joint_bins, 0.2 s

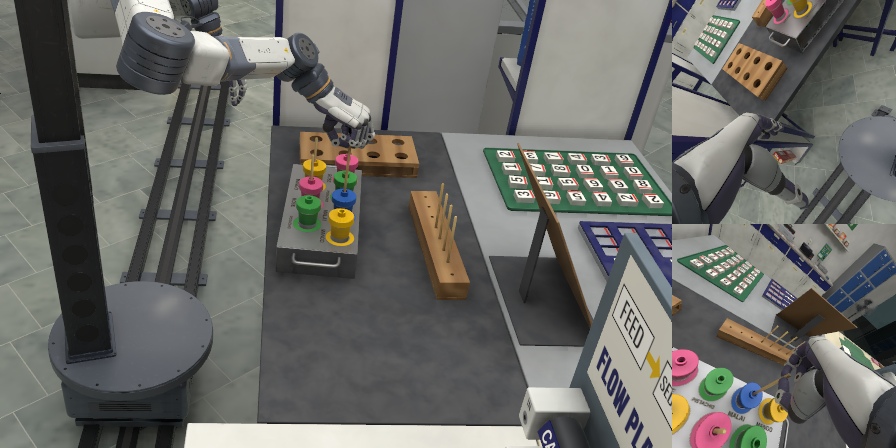R joints -45 85 23 126 32 -59 78, 444 -435 227, 7 -3 -100, 91 -41 8, 0, tips 18 39 106, 19 54 108, 6 43 64, -9 41 57, -21 40 52. L joints 14 36 -61 139 18 -94 37, 267 83 130, -23 18 -96, -78 55 29, 96, tips 15 12 123, 21 -106 124, 4 -106 125, -13 -107 122, -28 -104 102. Torso joints 849. Base. Camera -28 -1654 953, 29 77 -57, 95 -30 7

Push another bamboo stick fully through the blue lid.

125 139 117 124 118 137 146 0 128 128 128 128 128 128 128 128 127 128 129 127 128 129 128 128 128 128 128 129 129 128 255 128 128 128 128 128 128 128 128 128 128 128 128 128 128 128 128 128 128 128
